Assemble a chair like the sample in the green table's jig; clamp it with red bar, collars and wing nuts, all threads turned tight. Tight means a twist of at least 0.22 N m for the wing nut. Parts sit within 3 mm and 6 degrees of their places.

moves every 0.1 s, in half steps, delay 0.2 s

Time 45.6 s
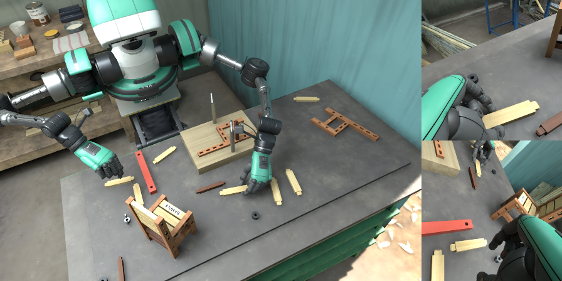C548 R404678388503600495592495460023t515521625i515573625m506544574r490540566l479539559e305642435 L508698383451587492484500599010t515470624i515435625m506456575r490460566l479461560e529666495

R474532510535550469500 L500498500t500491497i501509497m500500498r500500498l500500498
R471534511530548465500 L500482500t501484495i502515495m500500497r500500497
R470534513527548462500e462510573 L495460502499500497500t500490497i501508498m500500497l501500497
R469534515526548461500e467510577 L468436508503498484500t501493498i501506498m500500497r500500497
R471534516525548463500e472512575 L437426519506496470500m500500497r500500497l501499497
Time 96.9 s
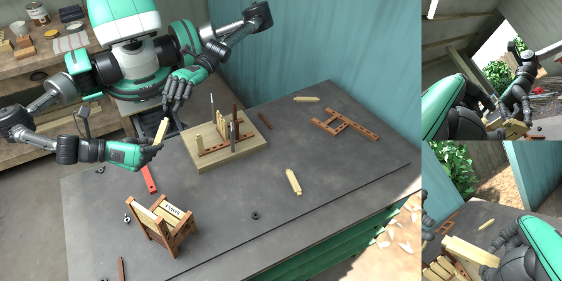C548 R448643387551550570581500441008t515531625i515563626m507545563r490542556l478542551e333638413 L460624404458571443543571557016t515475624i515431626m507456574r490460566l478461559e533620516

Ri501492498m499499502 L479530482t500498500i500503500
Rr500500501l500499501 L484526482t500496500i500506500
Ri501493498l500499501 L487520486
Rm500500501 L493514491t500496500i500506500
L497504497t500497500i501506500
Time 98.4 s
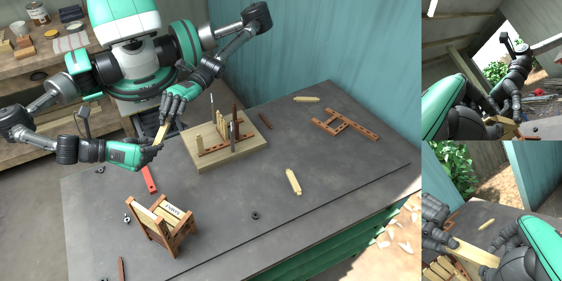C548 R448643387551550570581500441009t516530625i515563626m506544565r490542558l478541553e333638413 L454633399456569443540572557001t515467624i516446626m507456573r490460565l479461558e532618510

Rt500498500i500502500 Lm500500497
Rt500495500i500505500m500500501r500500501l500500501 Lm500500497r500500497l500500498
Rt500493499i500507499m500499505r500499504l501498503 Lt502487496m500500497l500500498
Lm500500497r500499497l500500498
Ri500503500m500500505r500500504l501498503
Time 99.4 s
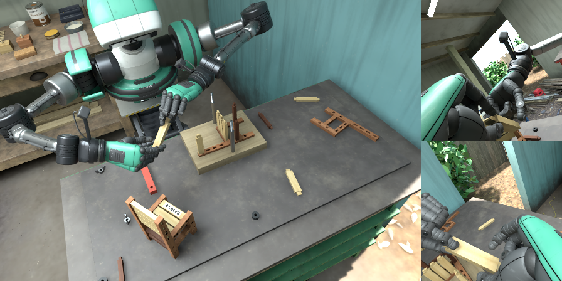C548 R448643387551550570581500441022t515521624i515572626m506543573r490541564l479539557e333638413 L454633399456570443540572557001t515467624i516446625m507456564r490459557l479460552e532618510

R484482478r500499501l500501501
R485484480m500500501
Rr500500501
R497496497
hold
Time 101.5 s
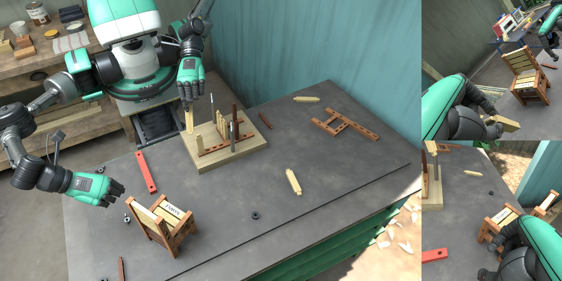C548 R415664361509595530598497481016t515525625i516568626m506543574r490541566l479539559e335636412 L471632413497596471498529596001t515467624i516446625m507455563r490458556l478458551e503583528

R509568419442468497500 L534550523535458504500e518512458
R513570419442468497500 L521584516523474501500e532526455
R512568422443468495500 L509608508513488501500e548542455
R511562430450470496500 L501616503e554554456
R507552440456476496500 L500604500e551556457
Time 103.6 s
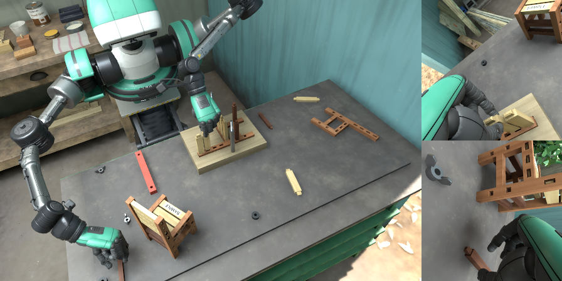C548 R417694325515587452595500531016t515525625i516568626m506543574r490541566l479539559e344650409 L479668419500600502457498590001t515467624i516446625m507455563r490458556l478458551e520600507

hold
L500500500
L502502501500502500500
L502504501
L500506500
L499506502
L499508502
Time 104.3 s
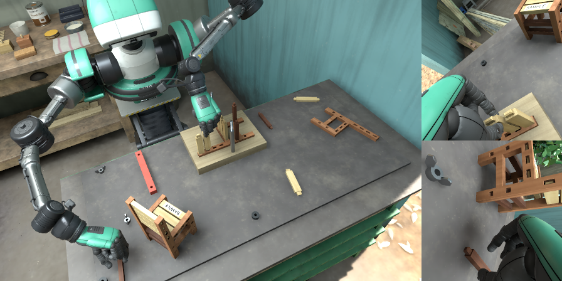C548 R417694325515587452595500531016t515525625i516568626m506543574r490541566l479539559e344650409 L479668419500600502458498591001t515467624i516446625m507455563r490458556l478458551e521600507

L500510500
L500510500
L500510500
L499510502
hold
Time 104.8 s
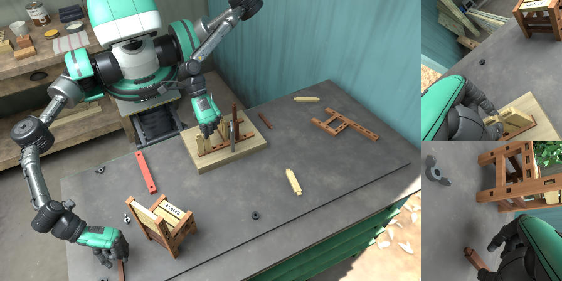C548 R417694325515587452595500531016t515525625i516568626m506543574r490541566l479539559e344650409 L479670419500600502458498591001t515467624i516446625m507455563r490458556l478458551e521601506

Lt503487496i502512496r500499500
hold
hold
R503514499 Lt502491498i502509497
R503528499500502500500t500504500i500496500 Lt500497499i500503499
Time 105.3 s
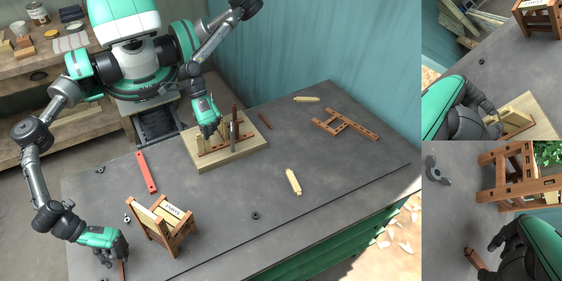C548 R417694325515587452595500531016t515525625i516568626m506543574r490541566l479539559e344650409 L479671419500600502458499591001t515466624i516445626m507455563r490457556l478458551e521601506

R503534499t500506500i500494500 Lt500501500i500499500
R501528498t500506500i500493500 Lt500501500i500499500
R500518500t500505500i500493500 Lt500502500i500498500
Rt500505500i501493500 L500496500t500502500i499498500
Rt500505500i501493500 L500480500t500506500i499492499m500500502r500501502l500501501
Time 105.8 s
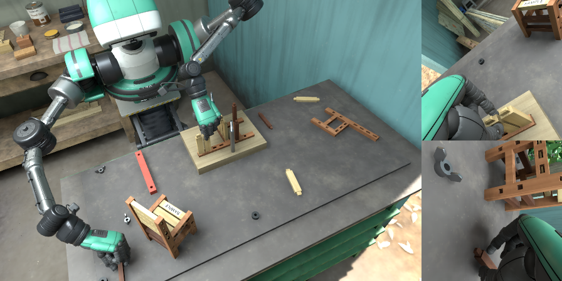C548 R417699325515587452595500530009t515529625i516564626m506543574r490541566l479539559e345652409 L479671419500600502458498591003t515468624i516444626m507455563r490457556l478458551e521601506

Rt500505500i501491499 L500458496501502503500t500502500i499495499m500501505r500502503l500501504
Rt500503499i501493498 L500432485495508515500t500506500i499491499m500501504r500501503l501503504
Rt501510496i503486495m500500498r500500499l500500499 L502414470490514533500t500506500i500492500m500501506r500501506l501501505
Rt502517494i504480492m500500497r500500497l500500497 L502404460484520547500t500504500m499499504l500500503
R497502501t502520492i504479491m500500497 L502402451482524556500t500501500m499499504l500500503
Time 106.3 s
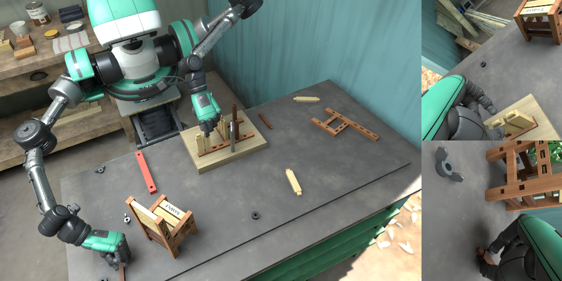C548 R417700325516586452595500530002t515534625i515559627m506543574r490541566l479539559e345653409 L479666419499600502459497591010t515472624i515438625m507456566r490459559l478460553e521601509

R496488509500496500500t502520493i503479491m500500497r500500497 L501406448482526557500t500499500m500500502r500500502
R492472523498490499500m500500497r500500497l501501498 L502416446483526560500m500500502r500500502l500500502
R490448552495478496500t504519493m500500497l501501498 L502436446486526562500m500500502
R488432584492468494500t506513496i496485494m500500497r499500497l500501498 L502454444490524563500m500500502l501500501
R483426604488460493500t509515495i497483493m500500497r499500497l500500498e417480536 L500472445493524562500
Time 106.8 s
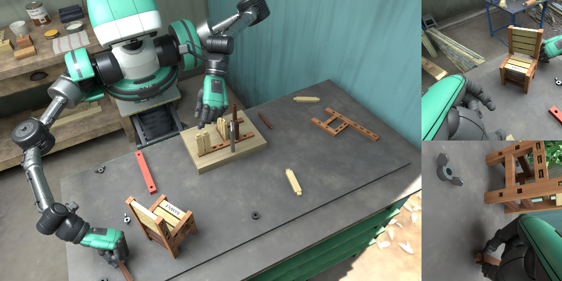C548 R417697327517586452594500533000t512536624i522556626m506543570r491541562l479540556e342652409 L477640406451587494482497598018t515476624i516430625m506456572r490459565l478461558e529611511

R484426608488456493500t509517494i498481492m500500497l500500498 L495482446495524561500m500501501e503566432
R484426608488456493500t507520493i502480492m500500497r500501497l500501498 L494490449498524556500e494566428
R488428608490456493500t503520492m500501498l500501498 L490498457499520548500
R501424603491454492500m500501498 L476504474499512532500
R521422598491452490500t501520493r500501499 L466510494500506515500
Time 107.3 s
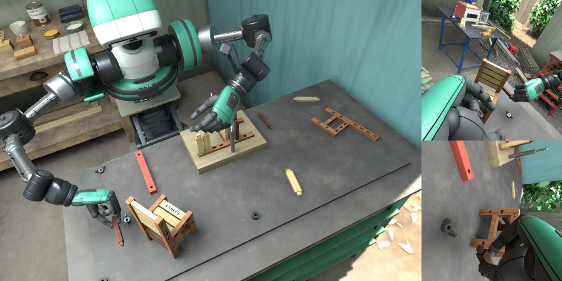C548 R414680351538580453579499562001t518535625i516557626m507544565r490541558l479541553e323648418 L475630393414551505505498600017t515476624i516430625m506456574r490459566l479461559e530626496

R547422588492452488500e512486492 L472508503
R569422578495454487500t500519493r500502499e535484476 L488504502
R581426570495456487500
R582430566495456487500
R580428561495458487500t499516494i503482493m500501499
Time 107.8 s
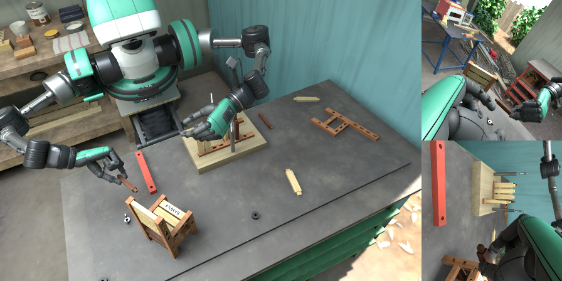C548 R422660375562571466549499587001t519535624i516557626m507545563r490542556l478541551e321645419 L470631390408538511511500599017t515476624i516430625m506457574r490459566l479461559e529630491

R575432559497460488500t498510497i502488496
R558446547498468490500t498509497i502490496e558484477
R540464533497478492500
R519482517498490495500t500510497i502490497
hold
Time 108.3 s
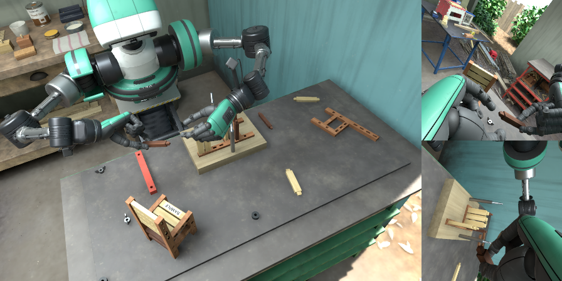C548 R442643391577563488516499599002t516534625i516557626m507546562r490543556l478541551e338642410 L470631390408538511511500599017t515476624i516430625m506457574r490459566l479461559e529631491

hold
hold
L485506500498504506500
Rt501509498i501490497m500499501r500500501 L470516500493508510500
Ri501491497 L458522501493508510500
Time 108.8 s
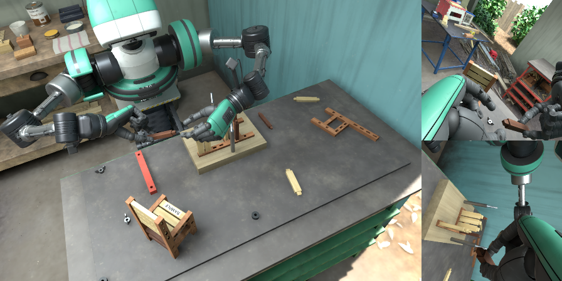C548 R444641393578561491511500599002t516535624i516558626m507546562r490543556l478541551e340641410 L470631390408538511511500599017t515476624i516430625m506457574r490459566l479461559e529631491

Rt502508498m500499502r500499501l500500501 L458518501497506507500t500498500i500502500
L462512503498504504500t500496500i500504500
Rt501508498r500499501 L467510505
Ri501492498m500500501 L481504505t500496500i500504500
Lt500497500i500504500
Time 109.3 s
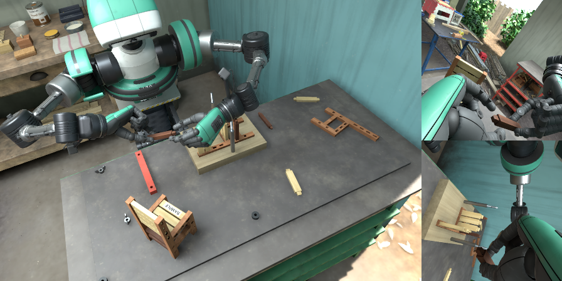C548 R444641393578561491511500599002t516534625i516558626m507544564r490542557l478541552e340641410 L461635390406532515517504598015t515474624i516432625m506457574r490459566l479461559e528635489

Rm500500501l501499501 Lt500497500i500504500
Rr500500501 Lt500497500i500504500
Rm500500501 Lt500497500i500505500
Lt500497500i500505500
Lt499497500i500505500
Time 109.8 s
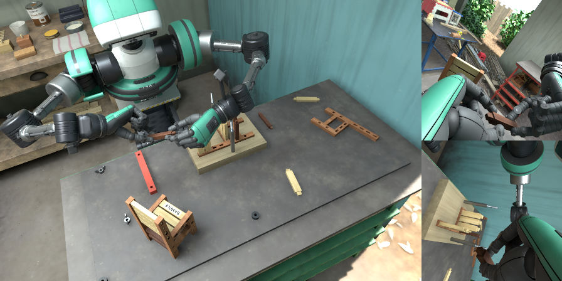C548 R444641393578561491511500599002t516534625i516558627m507544565r490542558l479541553e340641410 L458636391406532515517504598007t515469624i516438625m506457574r490459566l479461559e528635489

Rt501506498i501494498 Lt500496500i500502500
Rt500502499i500498499 Lt500498500i500503499
Rt500499500i500501500 Lt501494498i501508497m500500499r500500499l500500499
Rt500499500i500501500 Lt501489496i502513495m500500497r500500497l500500497
Rt500498500i500502500 Lt501488496
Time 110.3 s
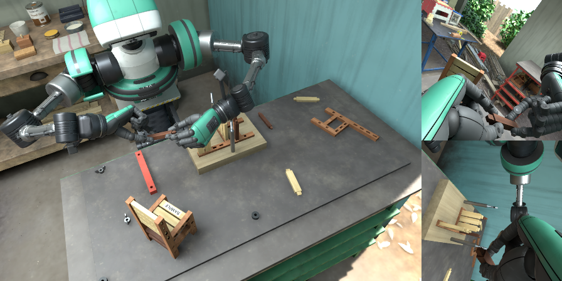C548 R444641393578561491511500599003t516534625i516558626m507544566r490542558l479540553e340641410 L458636391406532515517504598002t515467625i516441626m506457574r490459565l479461559e528635489

Rt501498500i500502500 Lt501487496i502512496m500500497r500500497l501500497
Rt500495500i499506499m500500501r500500501l500500501 Lm500500497r500500497l501499498
Rt500492500i499509499m500499503r500499504 Lm500500497l501499498
Rt499494500i499507499m500499505r500499505l500499502 Lm500500497r500500497l500500498
Rt499497500m500500505r500499505
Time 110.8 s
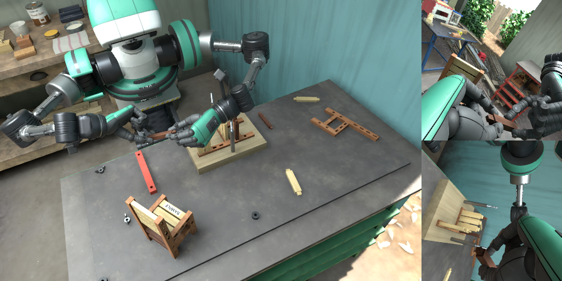C548 R444641393578561491511500599007t516531625i516562626m507544566r490542559l479540553e340641410 L458636391406532515517504598001t515466624i516443625m506456570r490459562l479460555e528635489

Rm499500505r500499503l500500502 Lm500500497r500499497l500500498
Rt500501500i500499500m500500502l500500502
Ri500499500m500500502r500500502
R496496500l500500502 Lt502488496m500500497r499499498l500499499
R490492502
R481484503l500500502
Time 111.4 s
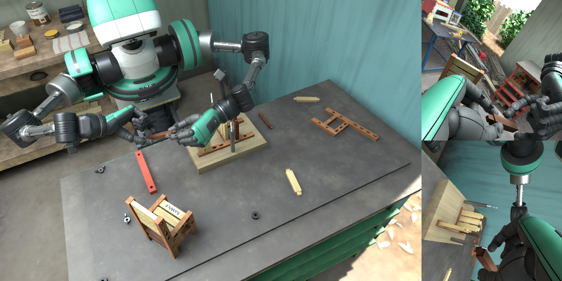C548 R444641393578561491511500599015t515526625i515568625m507543573r491540565l478540557e340641410 L458636391406532515517504598001t515466624i516443625m506456565r491459557l479460552e528635489

R477480503l501499502
R475480502
R477482503 Lm500499500r500499500l500499499
R486488503
hold
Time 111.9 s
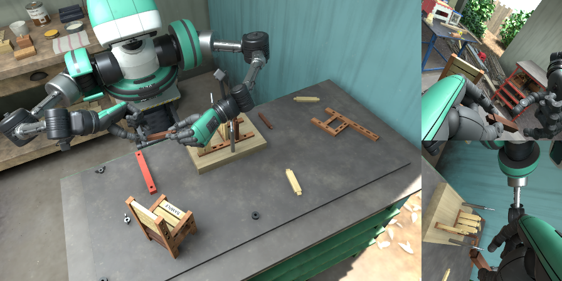C548 R440638393579561491511500599015t515526625i515568625m507543574r491540566l479539559e338640411 L458636391406532515517504598001t515466624i516443625m507456563r490458556l478459551e528635489

hold
R500500500
R497498501 L502498501
R487492501501504503500 L517494505500498496500
R478484501501510503500 L536488513500494489500
R472484499504524506500 L553480534500486474500
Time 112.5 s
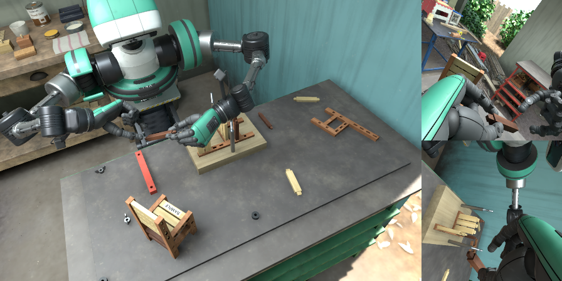C548 R438636394578561491511500599015t515526625i515568625m507543574r491540566l479539560e336640411 L458636391406532515517504598002t515466624i516443625m507455563r490457556l478458551e528635489

R468486497506540511500e449484526 L565476556500480459500
R465488496507552514500e445478531 L577470573500476445500
R463486495508560517500e446478533 L582470581500474439500
R463488490510562517500e453480532 L586472583504472436500
R464486489511562516500 L587474581506470435500
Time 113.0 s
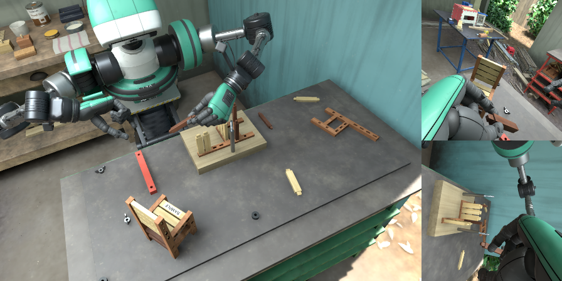C548 R429633392567569471541498591015t515526625i515568625m507543574r491540566l479539560e327637416 L475632402420560501502501600002t515466624i516443625m507455563r490457556l478458551e532625504

R464488487512564512500 L585474580511470435500
R463490486515564511500 L583476580515472435500
R463488486518564510500 L583478580519472436500
R463486486518562508500 L581490574520472439500
R469490486517556507500 L569528563516476448500e501508529
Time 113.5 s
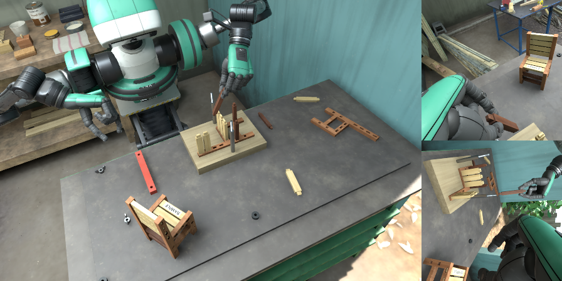C548 R419630387534580451583498555015t515526625i515568625m507543574r491540566l479539560e318633423 L498627422465593491476501597002t515466624i516443625m507455563r490457556l478458551e532616525

R472492488515548506500 L550570546513482460500e510532526
R482494492511534505500 L528606525510490478500
R489494495507522503500 L511624509
R494498498504512502500 L501630503
L497622501501500498500
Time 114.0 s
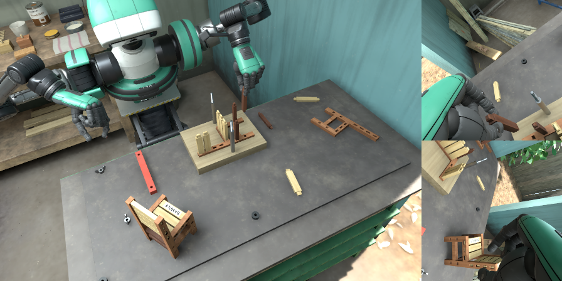C548 R411629385510587452598499518015t515526625i515568625m507543574r491540566l479539560e316630425 L513639434498600497460502592002t515466624i516443625m507455563r490457556l478458551e533620533

L497596503
R500498500 L497564501
L499532502
L500510500
L500500500
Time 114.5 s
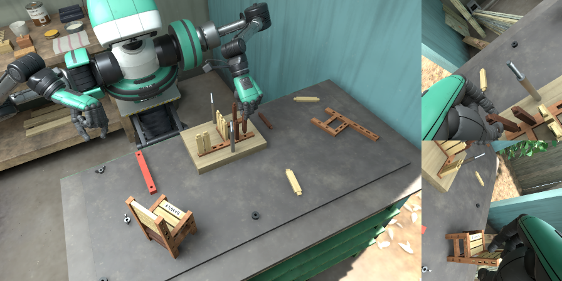C548 R410628384506588453599500513015t515526625i515568625m507543574r491540566l479539560e317629425 L513666434499600498460502592002t515466624i516443625m507455563r490457556l478458551e535630537

hold
hold
L501504498501500498500
L501506498500502496500
L501506498
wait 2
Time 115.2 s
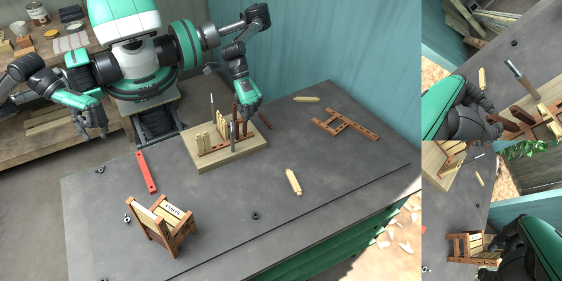C548 R410628384507588453599500513015t515526625i515568625m507543574r491540566l479539560e317629425 L513667434501600498461502592002t515466624i516443625m507455563r490457556l478458551e535631537

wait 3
L499502502
L499504502
L500506500
L500508500
L500510500
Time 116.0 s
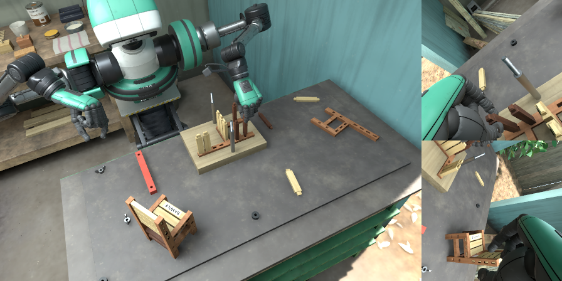C548 R410628384507588453599500513015t515526625i515568625m507543574r491540566l479539560e317629425 L513668434501600498461503592002t515466624i516443625m507455563r490457556l478458551e535631537

L497510501
L500510500
L500508500
L500506500
hold
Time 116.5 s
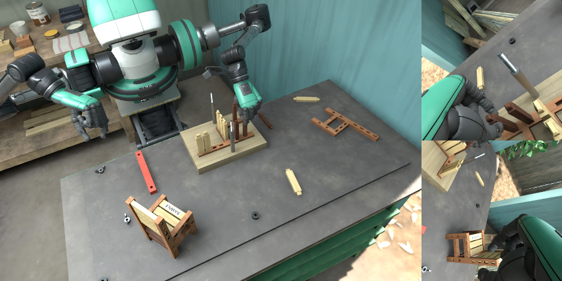C548 R410628384507588453599500513015t515526625i515568625m507543574r491540566l479539560e317629425 L513671434501600498461502592002t515466624i516443625m507455563r490457556l478458551e535632537

hold
Lt502491497i502509497
Lt501497499i501503499
Lt500501500i500499500
Li499499500
Lt500502500i499498500
Lt500502500i500498500
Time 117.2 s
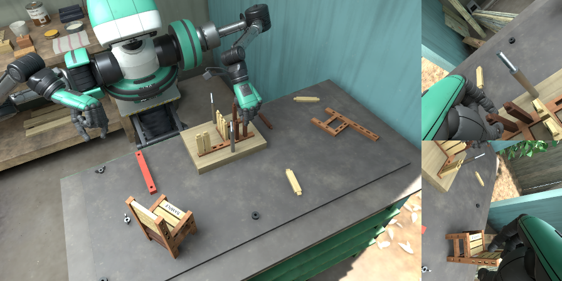C548 R410628384507588453599500513015t515526625i515568625m507543574r491540566l479539560e317629425 L513672434501600498461503592003t516467624i516442626m507455563r490457556l478458551e535632537

Lt500505500i500494500m500500502r500501501l500501501
Li499495500m500499504r500502504
Lt500502500i499496500m500501506r500501503l500501504
Lm500501503r500501507l501503505
Lm500502505r500501505l501502506
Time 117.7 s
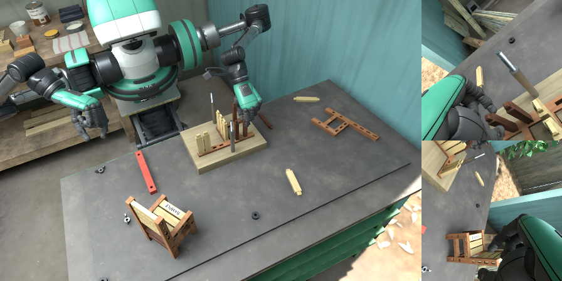C548 R410628384507588453599500513015t515526625i515568625m507543574r491540566l479539560e317629425 L513672434501600498461502592012t515472624i515436626m507455566r490459558l478459552e535632537

Lm500501505r500501505l500500503
L500498500m499500505r500500502l500499503
L500486500502506496500r500500502l501500502
L500468500503516493500l501500501
L497440501503530488500m500500501l501500501
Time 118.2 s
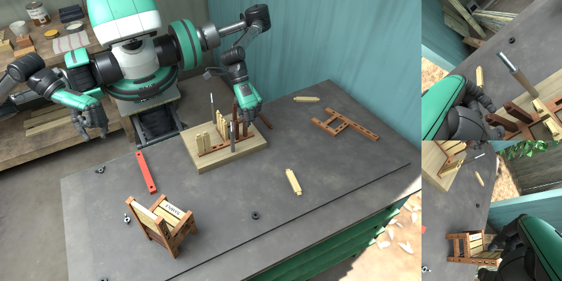C548 R410628384507588453599500513015t515526625i515568625m507543574r491540566l479539560e317629425 L513672434501600498461502592011t515472624i515435626m506457573r490460565l478461558e535632537

L496420498503542482500t500503501i500497500e497482497
Re498494506 L504412491503552477500t500508501i500493500e498478490
L515424480502558475500t500507500
L535460460500562474500
L554502441497562472500
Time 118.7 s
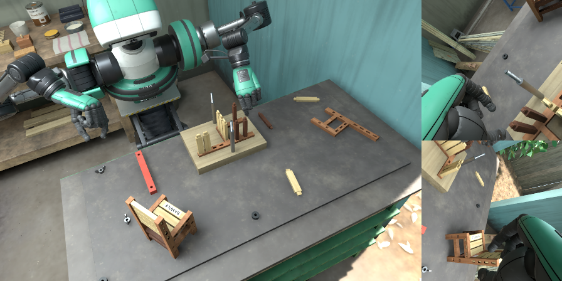C548 R410628384507588453599500513015t515526625i515568625m507543574r491540566l479539560e317629425 L514655433516599498494503600018t515476625i515430626m506457574r490460566l479461560e535628536

L568538429494560473500
L571556426489560476500
L566570433484560476500
L560578443481562479500
L552584455478562480500
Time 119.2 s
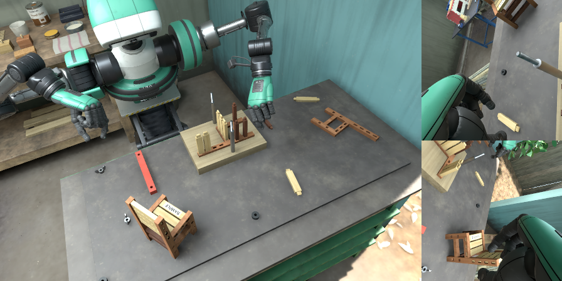C548 R410628384507588453599500513015t515526625i515568625m507543574r491540566l479539560e316628425 L529659416532593481546502589022t515479624i515428626m506457574r490460566l479461560e535625529

L548588460476562481500
L547590462476562481500
L548586460476562481500
L542578464479556484500
L536568468482548486500e494526432
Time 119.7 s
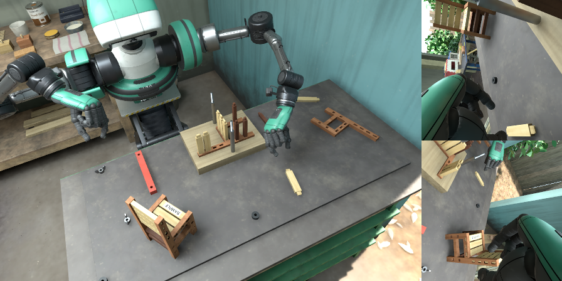C548 R410628384507588453599500513015t515526625i515568625m507543574r491540566l479539560e316628425 L541679403527581448586504551022t515479624i515428626m506457574r490460566l479461560e537633521

L526548476486536487500e492512444
L516528483489524491500e493510462
L507512494e496506483
L503504499498504499500
hold
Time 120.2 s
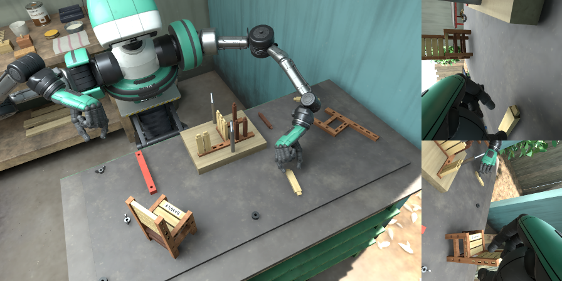C548 R410628384507588453599500513015t515526625i515568625m507543574r491540566l479539560e316628425 L548692396514571431598500520022t515479624i515428626m506457574r490460566l479461560e536640507

hold
R504490502502504501500t500499500 L497512497
R512480503506508502500 L499526493501502498500t500497500i500504500
R529484508514520504500 L498534495t500495500i500506500
R545496513522534505500 L501530498i500506500
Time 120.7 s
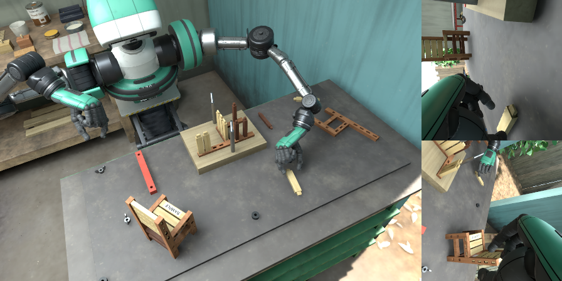C548 R411627384505588454599500511015t515526625i515568625m507543574r491540566l479539560e317628425 L547694395513571431598500519022t515479624i515428626m506457574r490460566l479461560e536640506

R558504517528544506500 L500518500t500496500i500506500
R566506518532550507500 Lt500497500i500506500
R569508517534554508500 Lt500496500i501507499
R569510517535556509500e583454484 Lt500496500i501508499
R569510517536556507500e585454491 Lt500496500i501507499
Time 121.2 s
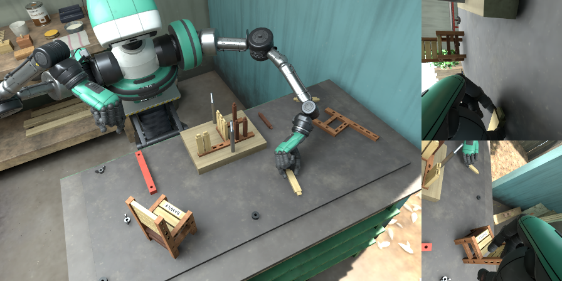C548 R423627389487596475597507478016t515525625i515568625m507543574r491540566l479539560e330620419 L547699394513571431598500518012t515473624i515436626m506457574r490460566l479461560e535641503

R569510517534554506500e586462493 Lt500497499i501506498
R569512517534554506500 Lt501490497i502512496m500500497r500500498l500500498
R567512516536554507500 L502498501t502483494i503518493r500500497
R566512518540552504500 L502482501497504497500t502481494m500500497l501500497
R568512519541550500500 L502458501494510493500t501484496i502516495m500500497r500500497
